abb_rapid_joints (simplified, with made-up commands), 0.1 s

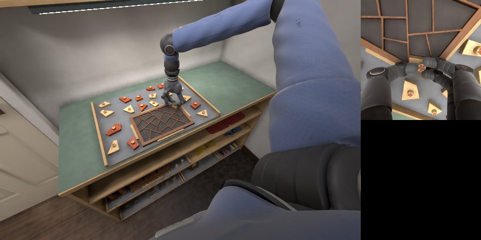R joints 116 48 -128 109 -68 9 118, 726 -355 865, 1 -1 -100, 87 49 1, 7, tips 0 -17 158, 15 13 160, -15 13 160. Torso joints 619. Base. Camera 125 -48 1435, 59 -35 -73, -51 -86 0
MoveAbsJ [116.2,48.2,-128.1,109.2,-67.8,9.2,117.8], v10, fine, tool0;
g_MoveTo 6.7;
Set_thumb [0.0,-16.6,158.2];
Set_index [15.2,12.7,159.6];
Set_middle [-15.2,12.5,159.9];
Set_torso [618.6];
Set_base [0.0,0.0,0.0];

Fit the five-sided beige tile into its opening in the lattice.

MoveAbsJ [116.2,48.1,-128.0,109.1,-67.9,9.2,117.8], v10, fine, tool0;
g_MoveTo 8.5;
Set_thumb [0.0,-18.2,158.3];
Set_index [15.2,14.2,159.7];
Set_middle [-15.2,14.0,160.0];
